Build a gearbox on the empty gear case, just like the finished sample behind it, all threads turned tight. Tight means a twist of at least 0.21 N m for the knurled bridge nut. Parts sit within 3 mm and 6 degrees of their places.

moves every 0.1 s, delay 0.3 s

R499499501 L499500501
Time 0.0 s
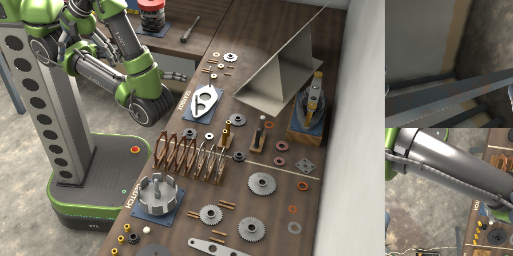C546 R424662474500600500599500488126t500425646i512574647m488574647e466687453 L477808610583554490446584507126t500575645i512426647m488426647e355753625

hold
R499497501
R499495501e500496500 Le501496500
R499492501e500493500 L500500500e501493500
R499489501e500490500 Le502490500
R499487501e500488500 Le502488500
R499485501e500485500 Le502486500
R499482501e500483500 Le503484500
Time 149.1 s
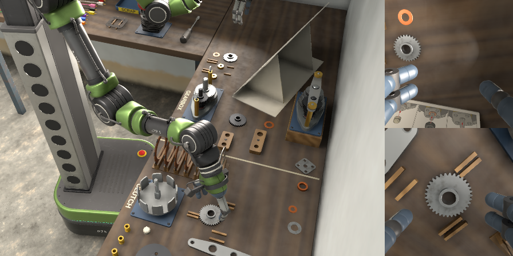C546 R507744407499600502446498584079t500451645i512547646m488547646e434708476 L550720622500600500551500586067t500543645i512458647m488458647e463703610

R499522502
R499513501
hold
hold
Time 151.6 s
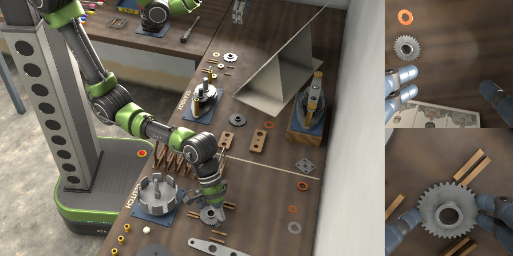C546 R507755407500600501453499588051t500467644i512534646m488535646e433708477 L550720622500600500551500586067t500543645i512458647m488458647e463703610

R499478501t500530489i500474493
R499463503
R499449510499499499500
R499442519500498499500
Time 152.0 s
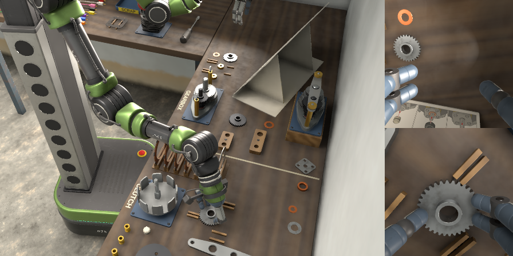C546 R507754407499600502453498588046t500469643i512532646m488532646e433708477 L550720622500600500551500586067t500543645i512458647m488458647e463703610

R499441531500496500500
R499445541500494500500
R499453552500492500500
R499461559500490500500
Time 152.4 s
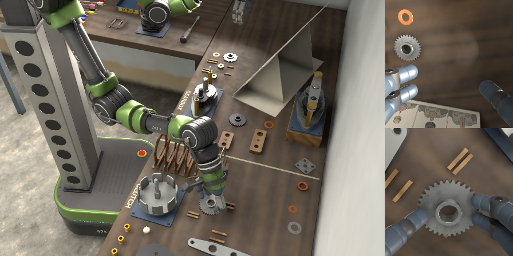C546 R507740410500600501452499588046t500469643i512532646m488532646e434708477 L550720622500600500551500586067t500543645i512458647m488458647e463703610

R499468565500489500500
R499475568501488501500
R499481570501487501500
R499485570501487501500
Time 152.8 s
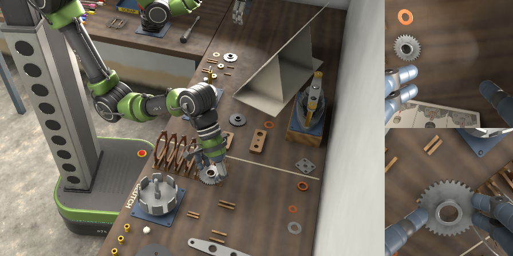C546 R507722428500600501444499583046t500469643i512532646m488532646e434710483 L550720622500600500551500586067t500543645i512458647m488458647e463703610

R499489571500486500500
R499492572500485500500
R499496572501484500500
R499498572501483500500
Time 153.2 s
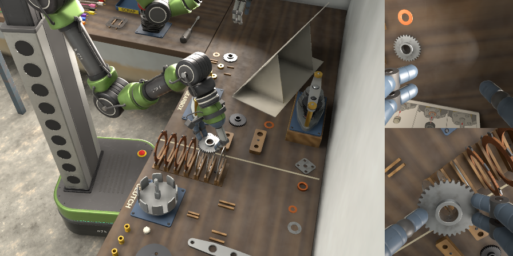C546 R507716451499600501432499574046t500469643i512532646m488532646e431712491 L550720622500600500551500586067t500543645i512458647m488458647e463703610

R499500572501483500500
R499502572500483500500
R499504571500482500500
R499505571501482500500
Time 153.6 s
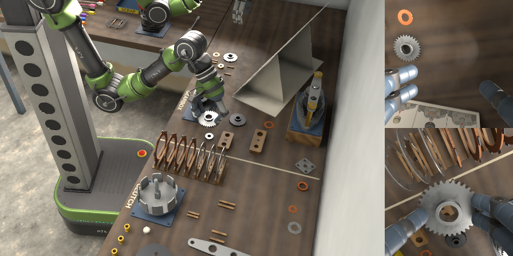C546 R508715475499600500420499560046t500469643i512532646m488532646e428714498 L550720622500600500551500586067t500543645i512458647m488458647e463703610

R498507571501482500500
R498509571501482500500
R499510569501482500500
R499511566501483500500
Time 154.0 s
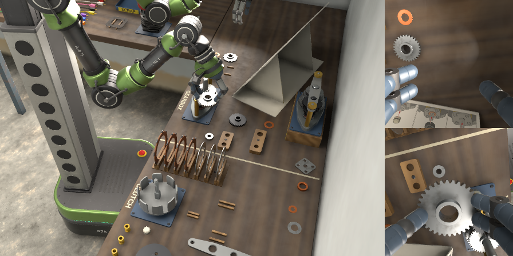C546 R508717499499600500409499542046t500469643i512532646m488532646e425714504 L550720622500600500551500586067t500543645i512458647m488458647e463703610

R499512559501485500500
R499512550500488500500
R499511536500492500500
R499509524501495500500
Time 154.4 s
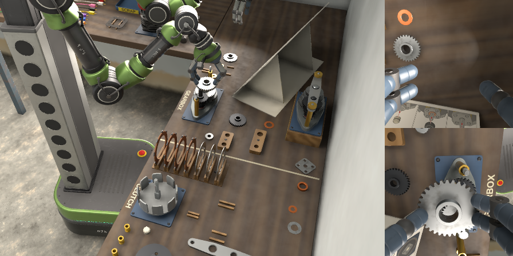C546 R508720522498600500403499523046t500469643i512532646m488532646e424715509 L550720622500600500551500586067t500543645i512458647m488458647e463703610

R499506513501497500500
hold
hold
hold
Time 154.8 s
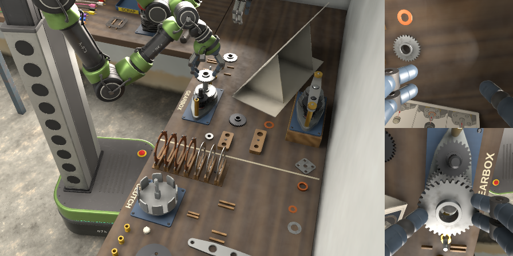C546 R508724534498600499401498513046t500469643i512532646m488532646e423714511 L550720622500600500551500586067t500543645i512458647m488458647e463703610

hold
hold
R499498499
R499498498
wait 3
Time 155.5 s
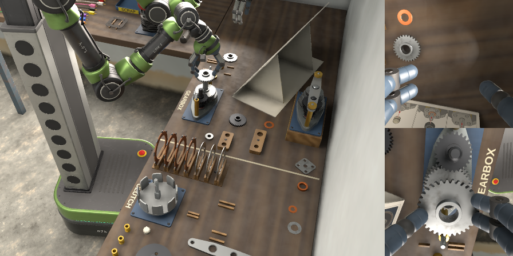C546 R508725535498600500401498512046t500469643i512532646m488532646e423714511 L550720622500600500551500586067t500543645i512458647m488458647e463703610

R498502500
R498504501499500500500
R498506501
R499506500
R499506499
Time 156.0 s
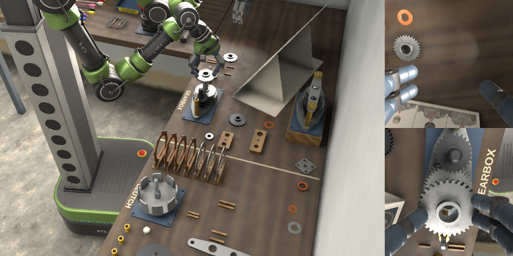C546 R508726535498600500401498512046t500469643i512532646m488532646e423715510 L550720622500600500551500586067t500543645i512458647m488458647e463703610

R499506499
R499510500
R499514500
R499517500
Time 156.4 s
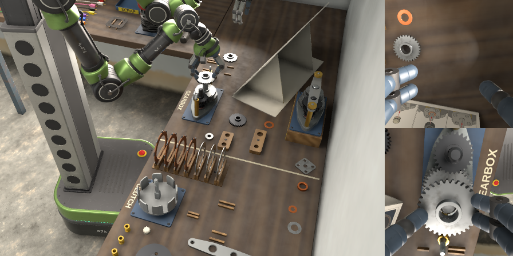C546 R508728535498600499401498512046t500469643i512532646m488532646e422715510 L550720622500600500551500586067t500543645i512458647m488458647e463703610

R499518500
R499518500
R499517500
R499513500
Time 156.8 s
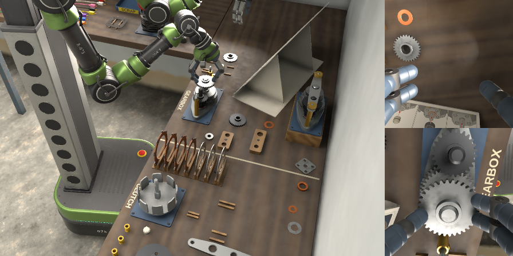C546 R508733535498600499401498512046t500469643i512532646m488532646e420715509 L550720622500600500551500586067t500543645i512458647m488458647e463703610

R499508500
hold
hold
hold
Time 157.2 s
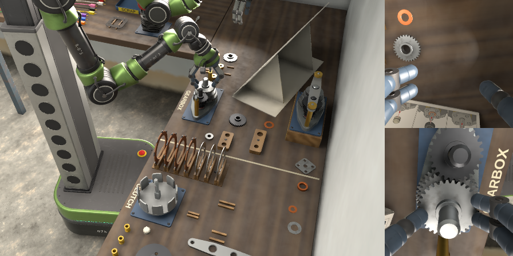C546 R508739535498600499401498512046t500469643i512532646m488532646e417716508 L550720622500600500551500586067t500543645i512458647m488458647e463703610

hold
hold
R499500500
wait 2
Rt500527491i500477493m500477493
R499500500500499500500t500512498i500490498m500490498
Rt500494502i500506500m500506500
Rt500487502i500512500m500511500
R499500500t500484501i500514500m500513500
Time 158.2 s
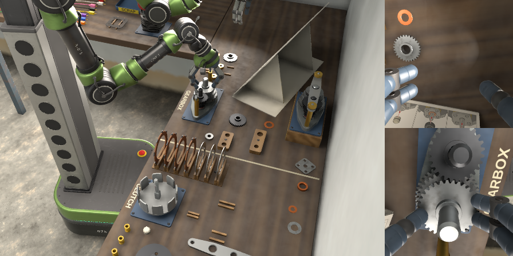C546 R508739535498600499401498512046t500469643i512532646m488532646e417716508 L550720622500600500551500586067t500543645i512458647m488458647e463703610

R499499500t500485501i500509500m500509500
R499494500t500494500i500503500m500503500
R499486500t500501500
R499475499
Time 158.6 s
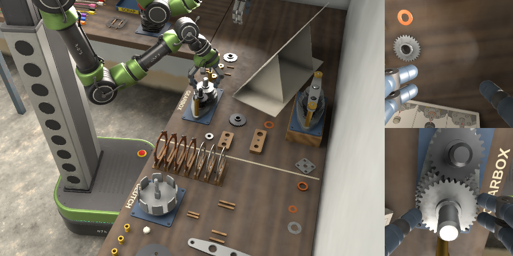C546 R508739535498600499401498512069t500456645i512543646m488542646e417716508 L550720622500600500551500586067t500543645i512458647m488458647e463703610

R499466499
R501460497500502500500
R505460494500504500500
R511469488500508500500
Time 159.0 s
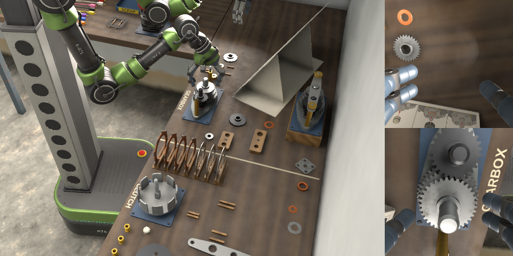C546 R508734535498600499401498512072t500455645i512544646m488544646e420715509 L550720622500600500551500586067t500543645i512458647m488458647e463703610

R518482482500512500500
R525498474500516500500
R530510468500520500500
R534520464500522500500
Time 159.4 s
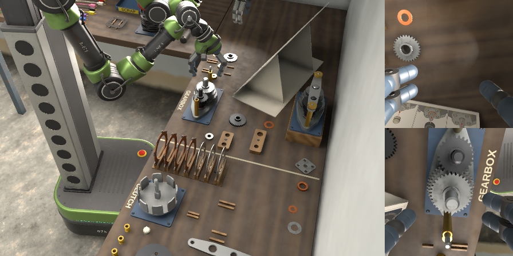C546 R511722532498600499402498517072t500455645i512544646m488544646e427713511 L550720622500600500551500586067t500543645i512458647m488458647e463703610

R536527463500523500500
R537532463500523499500
R535536464500522499500
R531535468500519499500
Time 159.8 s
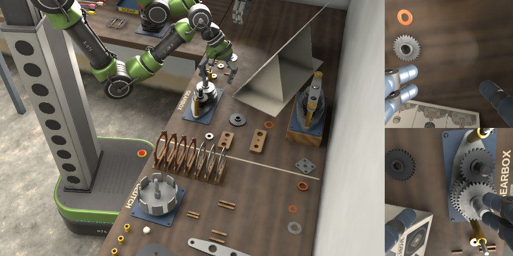C546 R519724523497600500407498536072t500455645i512544646m488544646e432712511 L550720622500600500551500586067t500543645i512458647m488458647e463703610

R524532473500515499500
R517525482500511499500
R510519488500507499500
R504511494
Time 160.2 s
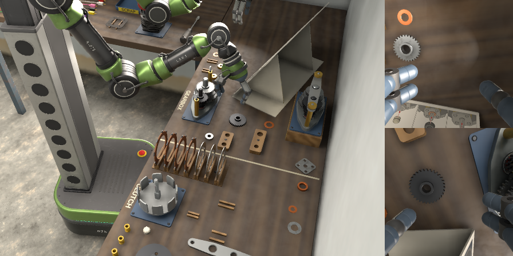C546 R532736511497600501419497559072t500455645i512544646m488544646e439710508 L550720622500600500551500586067t500543645i512458647m488458647e463703610

hold
hold
hold
hold
